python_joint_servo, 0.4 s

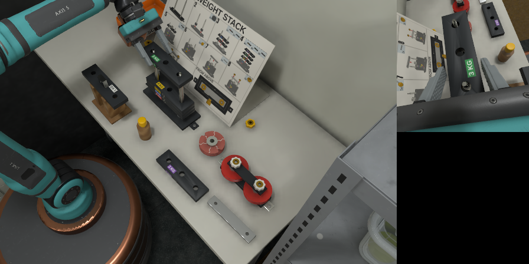R joints 14 -15 111 -45 92 -78, 429 -253 206, -28 -66 -70, -92 39 -1, 62. Camera -195 -677 1001, 47 22 -85, 43 -91 0
arm.servo_j([0.239, -0.258, 1.945, -0.788, 1.604, -1.366])
arm.gripper.move(0.062)

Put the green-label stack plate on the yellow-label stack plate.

arm.servo_j([0.240, -0.258, 1.943, -0.793, 1.611, -1.373])
arm.gripper.move(0.034)
